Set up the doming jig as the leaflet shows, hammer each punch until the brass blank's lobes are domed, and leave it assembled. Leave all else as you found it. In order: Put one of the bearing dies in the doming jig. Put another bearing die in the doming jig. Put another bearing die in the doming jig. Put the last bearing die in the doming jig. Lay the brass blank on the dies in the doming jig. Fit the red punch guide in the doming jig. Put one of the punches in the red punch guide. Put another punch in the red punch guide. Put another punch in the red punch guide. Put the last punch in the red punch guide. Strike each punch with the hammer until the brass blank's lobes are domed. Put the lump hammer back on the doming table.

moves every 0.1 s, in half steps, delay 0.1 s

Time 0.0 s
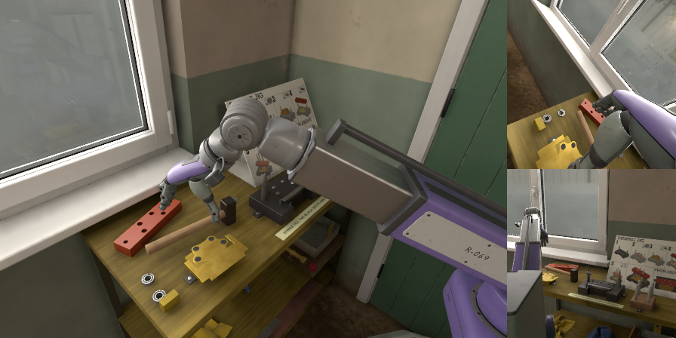C534 R471603362500600500405500531093t515490622i521603619m504605623r487605619l472601598e522562354

R503498501
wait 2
R501500502e501498502
Re501498502
Re503496501
Re502498499
Re502496499
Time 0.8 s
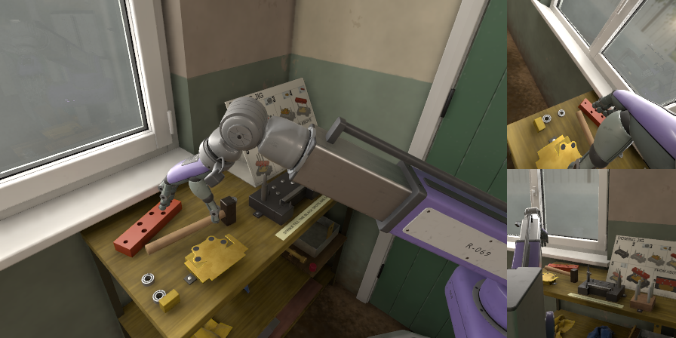C534 R471603362500600500405500531093t515490622i521603619m504605623r487605619l472601598e522562354

Re502494499
Re503494501
Re502494499
Re502494499
Re503494501
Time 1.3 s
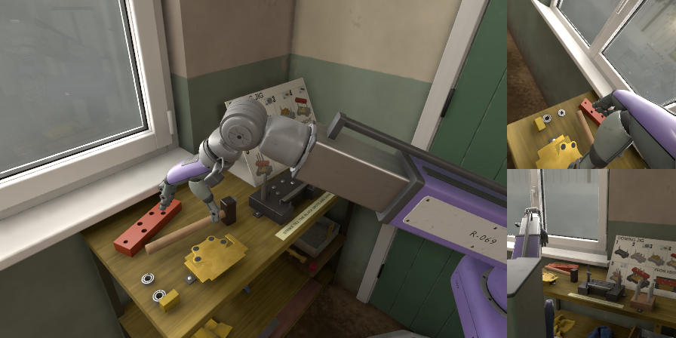C534 R471603362500600500405500531093t515490622i521603619m504605623r487605619l472601598e522560354

R503498501e502494499
Re503494501
Re502494499
Re503494501
R503496501e502494499
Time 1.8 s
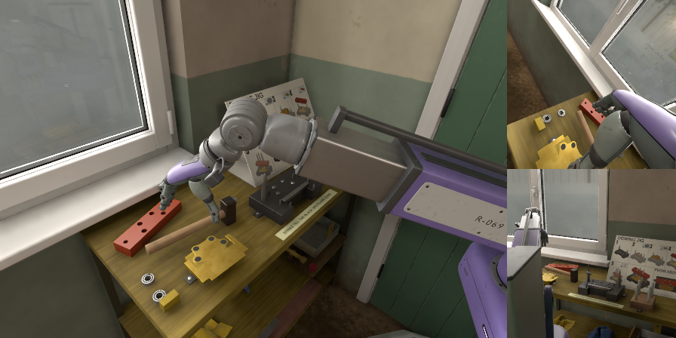C534 R471603362500600500405500531093t515490622i521603619m504605623r487605619l472601598e523559354

Re501496502
hold
hold
hold
hold
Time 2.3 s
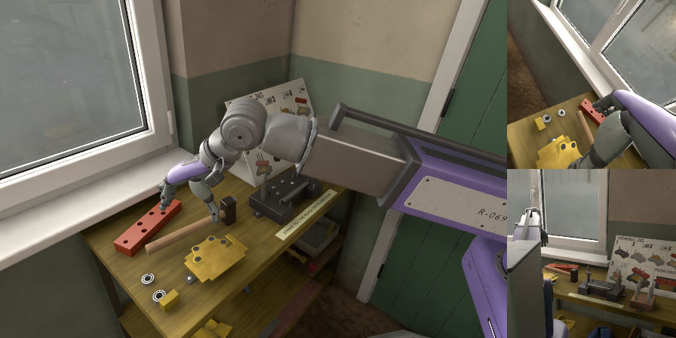C534 R471603362500600500405500531093t515490622i521603619m504605623r487605619l472601598e523558354

hold
Rr500499500
Ri501500500m501500500r500482503l500494503
Ri502500500m502500500r501452496l501474507
Rr502437475l507445495
Rr503447462l509441475
Ri501500500r503471463l508458467
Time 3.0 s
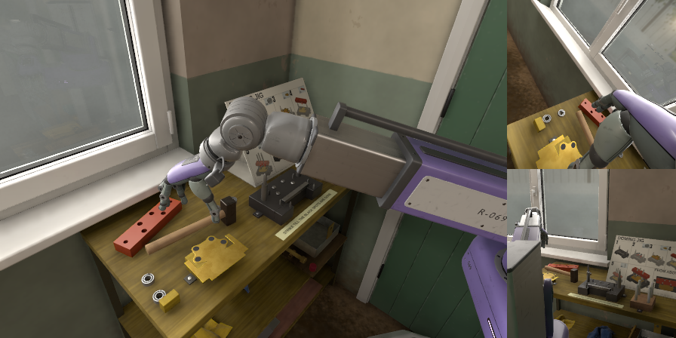C534 R471603362500600500405500531093t515490622i523603619m506605623r489549609l476562603e523558354

Rr501491482l504484477
Rr501498495l503496489
R500500500500498500500t500502500i500499501m500498500r500499495l502499495
R497508497500492500500t500505500i500496501m500495500
R493520494500484500500t500509500i500493502m500492500
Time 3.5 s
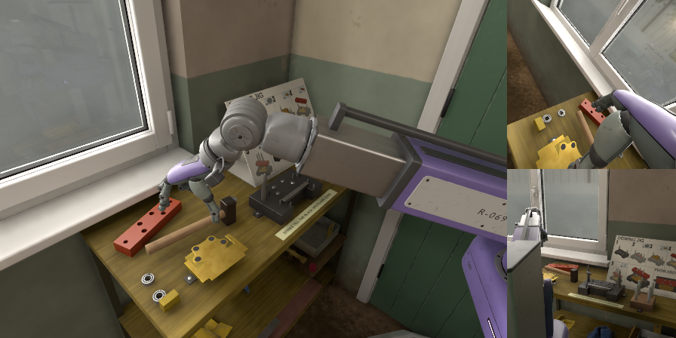C534 R471603362500600500405500530093t515491622i524603619m506604623r491532581l482533572e523559354

R487534490500474500500t500510500i500491503m500490500
R481542486500468500500t500511500m500489500
R480546484500464500500t500511500i500494502m500489500
R480546484500462500500t500511500i500493501m501489500
R480548484498464501500t500509500i500491501m501488500
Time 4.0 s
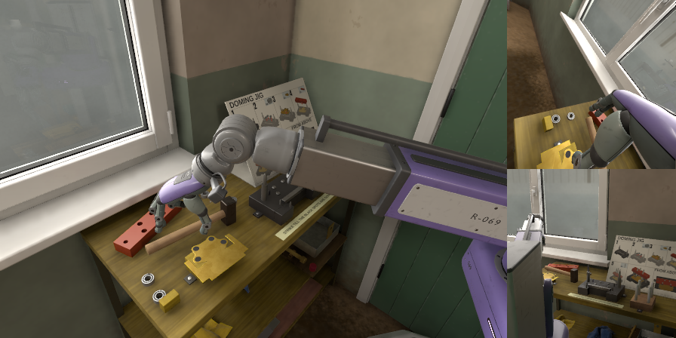C534 R467612359501600501400501507072t515505622i524593622m506590623r491532579l482533570e519566357

R479548485498464501500t500507500i500490501m500488500
R480548484500464500500t500505500i500489500m500490500
R480548483500462500500t500505500i500490500m500495500
R480548483500462500500t500505500i500493500m500497500
R480548484500464500500t500506500i500498500
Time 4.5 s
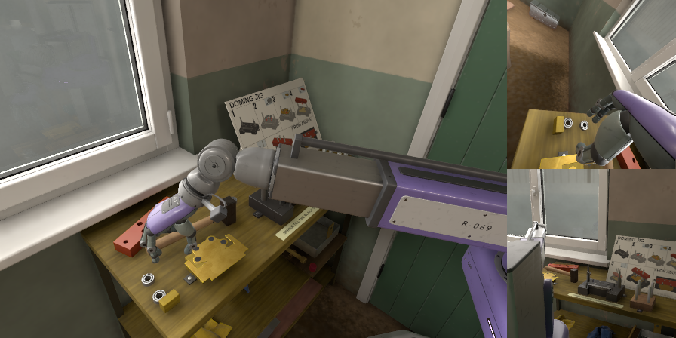C534 R460627354501600501405501469044t515517622i524576623m506574623r491532579l482533570e509579361

R480546484497464499500t499500500i500497500
R480548484497464499500t500501500i500498500
R480544484500464500500
R483540485500468500500t500503500
R487530490500476500500
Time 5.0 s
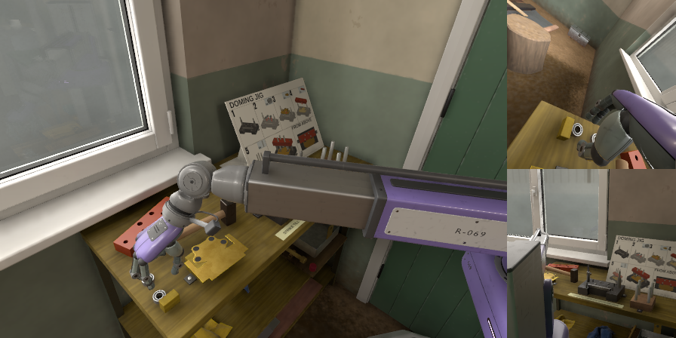C534 R454640349501600501420502440039t515520622i524573623m506573623r491532579l482533570e498590364

R493518494500486500500
hold
hold
R503498501
R503498501
hold
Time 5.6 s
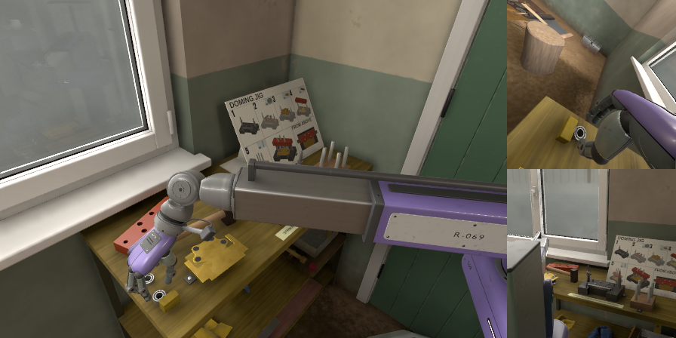C534 R453644348501600501425502433037t515522622i524573623m506573623r491532579l482533570e495592364

hold
R503496503
R505494502
hold
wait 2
R501518502500498500500
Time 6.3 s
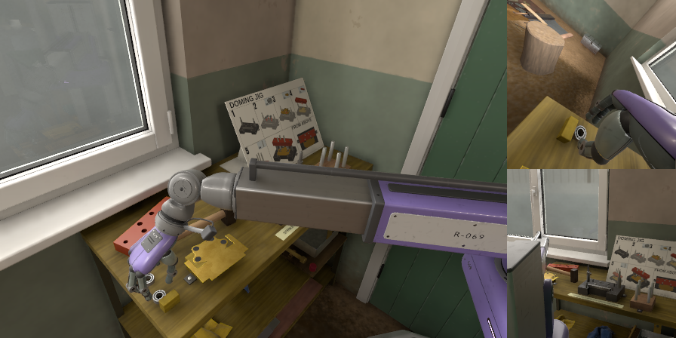C534 R453643348501600501425502433036t515522622i524573623m506573623r491532579l482533570e496592364

R498538501
R498542501
R500532500
R503516501
R503504501
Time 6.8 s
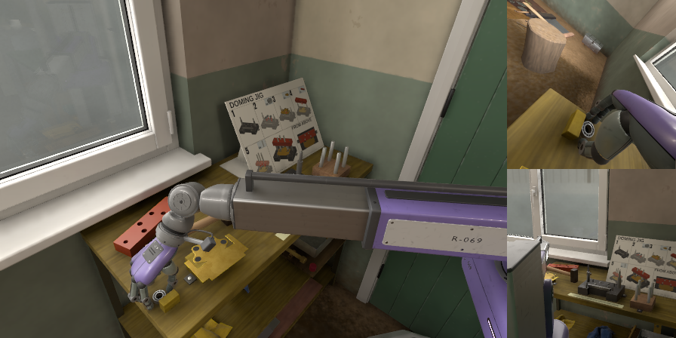C534 R453652348501600501426502433036t515522622i524573623m506573623r491532579l482533570e495599364

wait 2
Rt500504500i500494500m500497501
Rt500507500i500492500m500494500
Rt500511500i500492500m500490500
Rt500505500i500493499m500489500
Rt500500499i500497500m500495500
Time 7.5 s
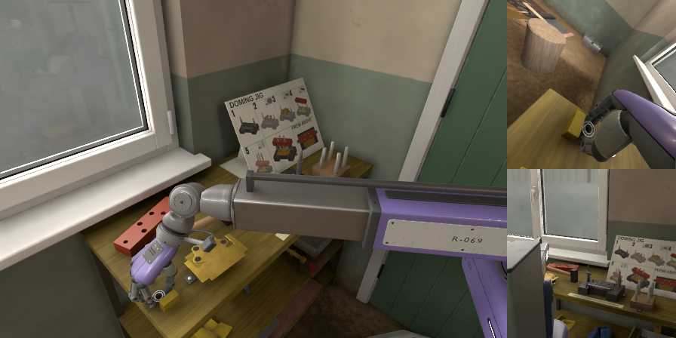C534 R453651348501600501426502433024t515528623i524566623m506567623r491532579l482533570e495599364

Rt500503498i500496499m500500499
Rt501509497i499495499m500499499r500499497l500499499
Rt501515496i499493499m500497499r501499496l501499496
Rt502515496m500495499
Ri499492498r500499496l502500496
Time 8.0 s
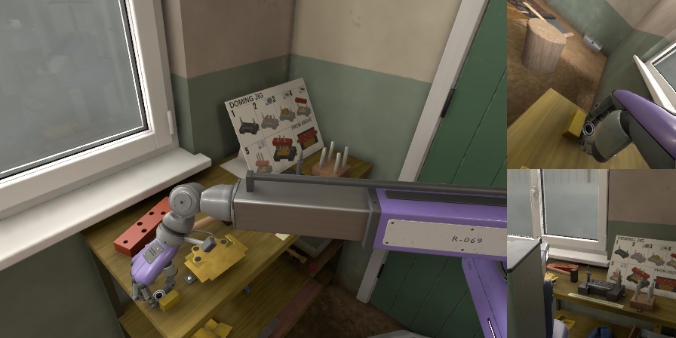C534 R453652348501600501426502433021t515529622i524565623m506565622r491531576l482532568e495599364

Rr500499496l502500496
Rm500495498r500499496
Rt502512496r500499496l501499496
R503488501r500499496l500499496
R503462501499502498500
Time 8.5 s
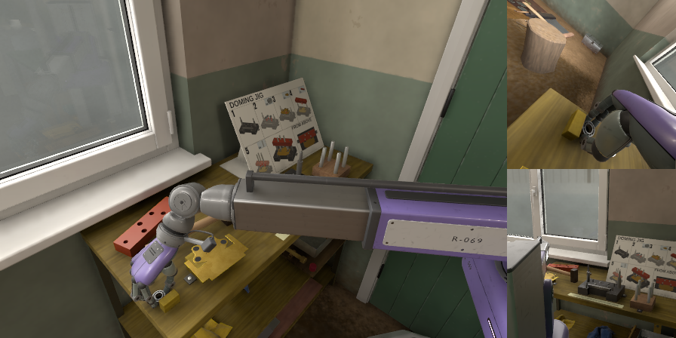C534 R453652348501600501426502433021t515529622i525565623m506565622r492529571l484531562e495598364

R512436508498506501500r500499496l500500497
R530420520500510500500t501512497r500499496
R552426537500512500500
R574446551500510500500r500500496l500500499
R586466559500508500500
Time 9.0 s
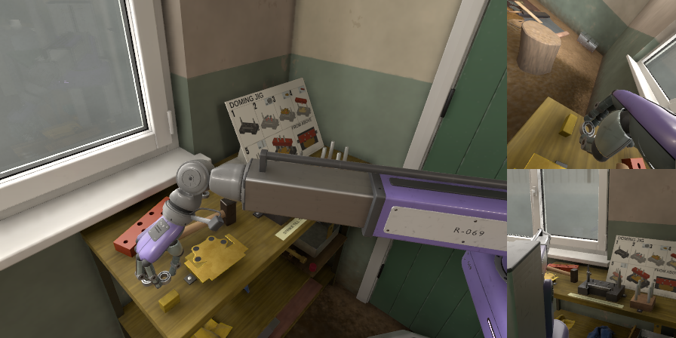C534 R460636353501600501421501438021t515529622i525565623m507565622r492528567l483531558e506585369

R592476563500508500500
R592480563499510498500
R590480564499510498500
R591480566500510500500
R588480569502508499500
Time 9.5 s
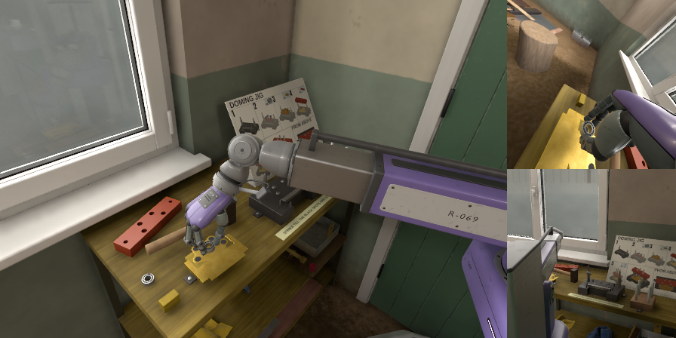C534 R484630370501600500416501445021t515529622i525565623m507565622r492528565l483531557e531580381

R583480573501510497500
R580480577501510497500
R578480582500510500500
R573480584500510500500
R568480589501510497500
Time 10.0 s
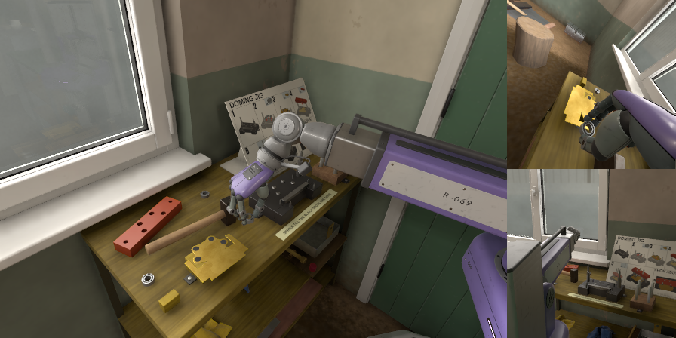C534 R503625387501600500412501452021t515529622i525565623m507565622r492528565l483531557e547577391

R564480590501510497500
R559480594501508497500
R556480598502510499500
R551480600502510499500
R549480601500510500500
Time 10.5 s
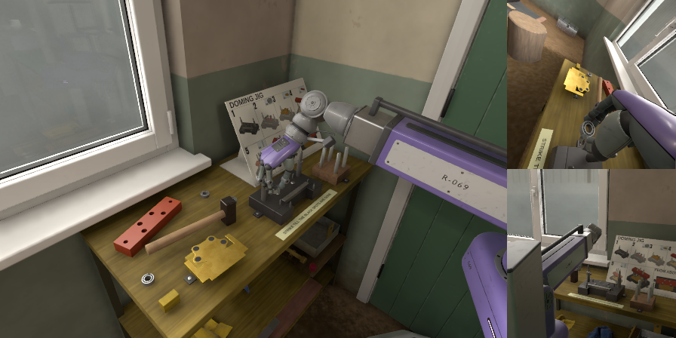C534 R521619413501600500408501461021t515529622i525565623m507565622r492528565l483531557e564572413

R547482602499510498500
R546486600501510497500
R544502599502510499500
R542528589502512499500
R532560571502512499500
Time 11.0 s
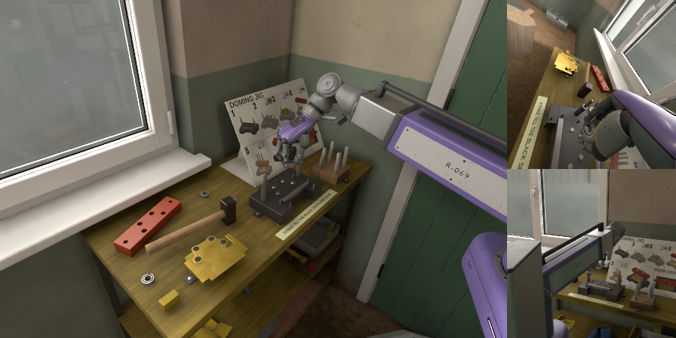C534 R533618439501600500405501470021t515529622i525565623m507565622r492528565l483531557e574572433

R519584540502512499500
R507584517502510499500
R504564505502506499500
R503536501502504499500
hold
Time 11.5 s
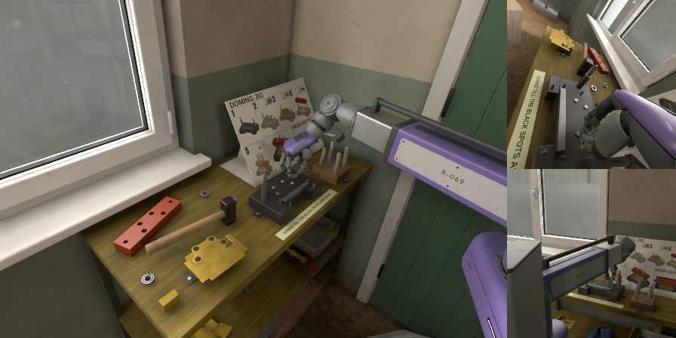C534 R537636447502600500402501478021t515529622i525565623m507565622r492528565l483531557e576586436

hold
hold
hold
Rt502513496i498491498r500501498
R499500498
hold
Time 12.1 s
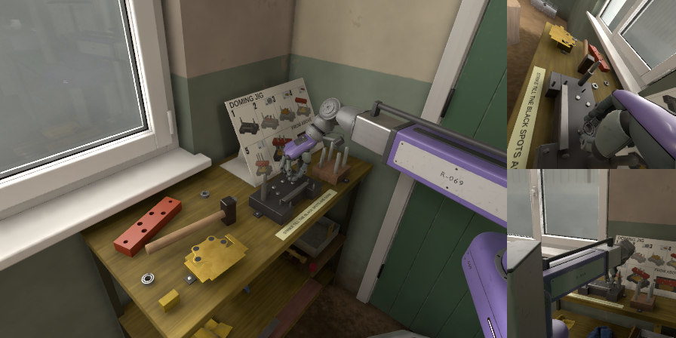C534 R537637447502600500402502479021t515529622i524565623m507565622r492529565l483531557e576587435

R499500498
hold
hold
R502508499
R502516499
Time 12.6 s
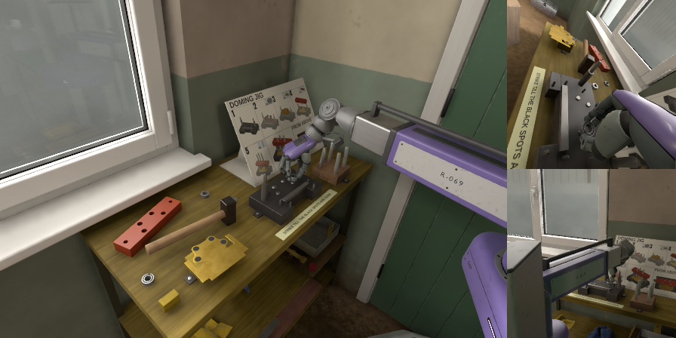C534 R536638447502600500402502479021t516529622i524565623m507565622r492529564l483531557e576587435

R502518499
R502514499
R502508499
hold
hold
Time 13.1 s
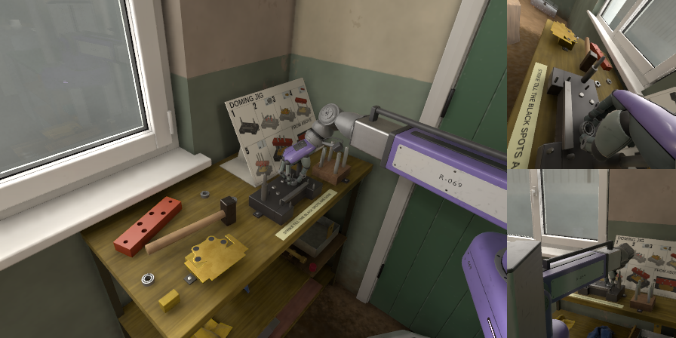C534 R537641447502600500402502479021t516529622i524565623m507565622r492529564l483531557e576590435

hold
R500500500t500506498i499496499m500498499r500500499
Rt501500500i500501500m500501500r500500501
Rt500499500r499500500
Rm500501500r500500499
Rt500499500i500501500m500501500r500500499
Rt500499500m500501500
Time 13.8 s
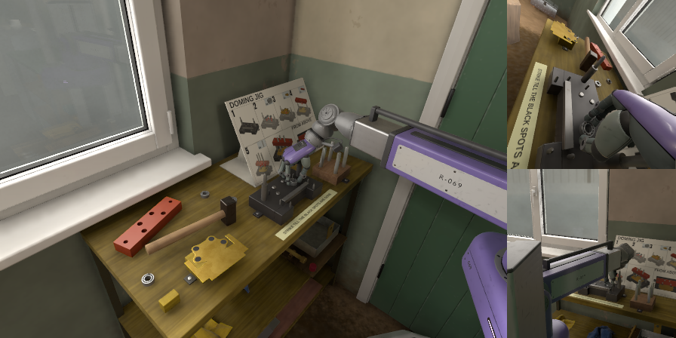C534 R536641447502600500402502479024t516527622i524566623m507566622r492529565l483531557e576590435

Rt500495500i500505500m500505500r500500501
Rt500495500i500506500m500506500r500500503l500500502
Rm500507501r499501509l500500509
Rm500507501l500500507
R499496498i499501500m500508502r499501506l499501509
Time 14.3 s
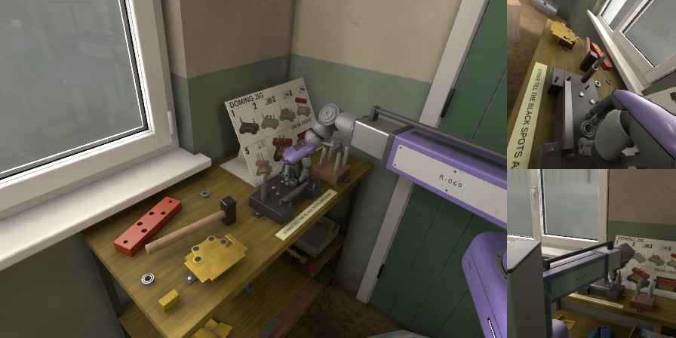C534 R537641447502600500402502479034t516522622i524573623m506569622r492529571l483530562e576590435

R499474498500502500500m500509502r500501503
R499448498500506500500m500509502r500501503l500501505
R502420499500512500500t499500500m500502500r500501503
R499400498502520499500m500497500l500501502
R489394489504526498500m500495499l500501502
